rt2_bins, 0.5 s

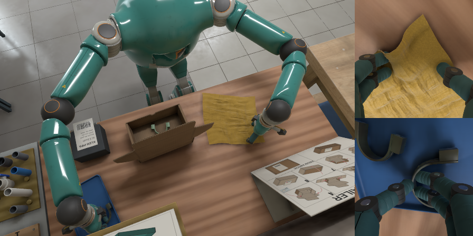R 706 -443 807, 24 0 -97, -96 -18 -23, 0, tips 0 -9 145, 12 10 146, -12 8 146. L 575 214 797, -1 0 -100, 64 -77 -1, 60, tips 0 39 146, 12 -38 147, -12 -38 147. Base. Camera 715 -179 1646, -33 13 -93, 33 94 1

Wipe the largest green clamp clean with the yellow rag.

0 127 129 140 128 128 128 255 128 128 128 128 128 128 128 128 128 128 128 128 128 128 128 126 128 129 127 128 128 128 128 128 128 128 128 128
